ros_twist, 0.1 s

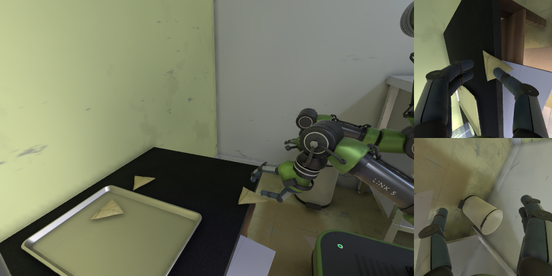R 366 -343 540, 26 -59 -76, 50 -59 63, 126, tips 0 -75 146, 12 74 147, -12 74 147. L 457 82 632, 77 -23 -60, -57 18 -80, 35, tips 0 27 146, 12 -25 147, -12 -25 147. Camera 386 593 1003, 41 -83 -39, -91 -42 -4

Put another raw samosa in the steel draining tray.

right_twist: {linear: {x: 0.000, y: 0.000, z: 0.000}, angular: {x: 0.00, y: 0.00, z: 0.00}}
right_gripper: {position: 0.126}
right_thumb: {thumb_x: 0.000, thumb_y: 0.000, thumb_z: 0.000}
right_index: {index_x: 0.000, index_y: 0.000, index_z: 0.000}
right_middle: {middle_x: 0.000, middle_y: 0.000, middle_z: 0.000}
left_twist: {linear: {x: -0.026, y: 0.003, z: -0.102}, angular: {x: -0.01, y: -0.07, z: 0.62}}
left_gripper: {position: 0.034}
left_thumb: {thumb_x: 0.000, thumb_y: 0.000, thumb_z: 0.000}
left_index: {index_x: 0.000, index_y: 0.000, index_z: 0.000}
left_middle: {middle_x: 0.000, middle_y: 0.000, middle_z: 0.000}
